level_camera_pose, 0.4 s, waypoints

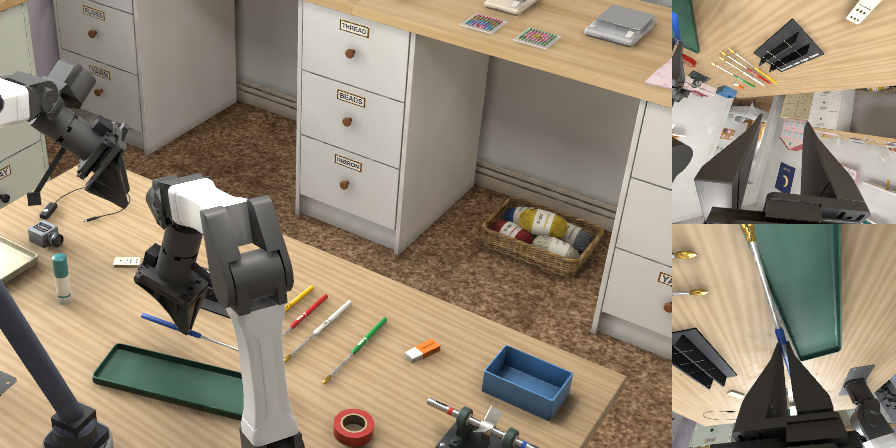R -201 1093 1318, -24 97 7, -42 -4 -91, 8. L -331 987 1532, 77 64 2, -11 10 99, 50. Camera 1978, 2 56 83, 100 -3 0
R450773580476597507458496409008 L417747633577564502489510599050

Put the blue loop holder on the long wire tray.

R441779572474597505468496405000
